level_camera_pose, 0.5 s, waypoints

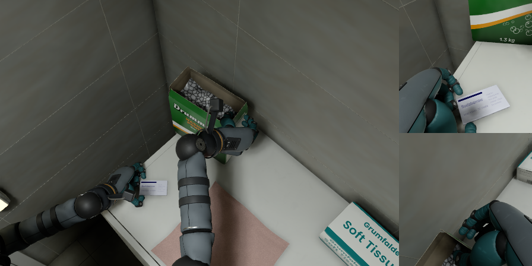R 71 948 517, 4 58 81, 93 27 -24, 26, tips 15 26 124, 21 66 126, 4 68 126, -12 68 122, -28 70 109. L -187 1167 415, 47 88 -2, -3 0 -100, 30, tips 16 -15 108, 16 -78 108, 6 -43 74, -10 -40 66, -22 -39 59. Camera 1166, -2 89 45, 100 3 0
R518737379504558581593527476026t500500500i500500500m500500500r500500500l500500500 L453792354547588498497500400030t500500500i500500500m500500500r500500500l500500500

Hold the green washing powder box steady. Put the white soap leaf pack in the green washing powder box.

R518737379504558581593526476012t500502500i500487500m500488500r500490500l500490500 L454793354547588498497500400020t501494499i501507499
